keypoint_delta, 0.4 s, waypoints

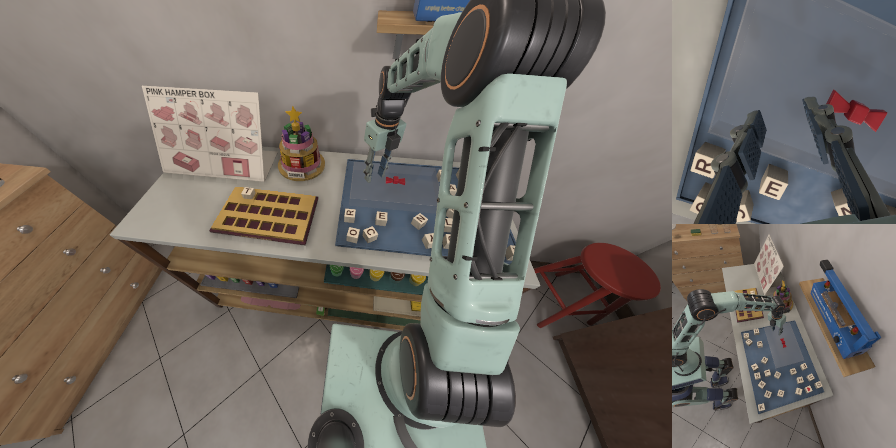R 132 506 581, -2 100 4, 87 0 50, 43. Base. Camera 1431, 0 81 59, 100 0 0

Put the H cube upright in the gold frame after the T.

R666500511496501514511501475 B500500500
